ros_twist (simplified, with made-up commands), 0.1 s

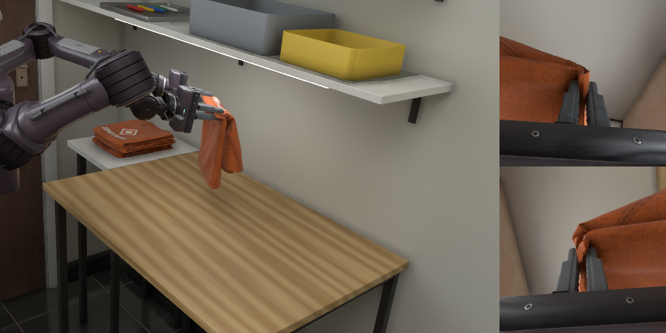R 614 -198 291, 97 -18 -17, -16 7 -99, 8. L 679 -49 290, 90 -39 -17, 16 -6 99, 8. Base. Camera -211 -1354 722, 59 72 -37, 79 -60 10

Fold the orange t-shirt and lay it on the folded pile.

right_twist: {linear: {x: 0.000, y: 0.000, z: 0.000}, angular: {x: 0.00, y: 0.00, z: 0.00}}
right_gripper: {position: 0.005}
left_twist: {linear: {x: 0.000, y: 0.000, z: 0.000}, angular: {x: 0.00, y: 0.00, z: 0.00}}
left_gripper: {position: 0.008}
cmd_vel: {linear: {x: -0.037, y: 0.031}, angular: {z: 0.12}}
